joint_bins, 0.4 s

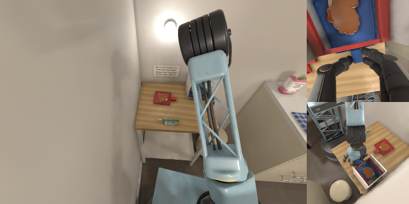R joints -31 45 -38 102 36 45 72, 739 38 64, 3 -2 -100, -11 -99 2, 25, tips 0 -25 175, 30 16 176, 0 24 178, -30 94 176. Torso joints 514. Camera 15 220 811, 62 14 -77, 22 -98 0

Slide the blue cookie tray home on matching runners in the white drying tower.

126 129 125 127 129 130 127 41 128 109 135 128 139 132 128 149 136 128 128 128 127
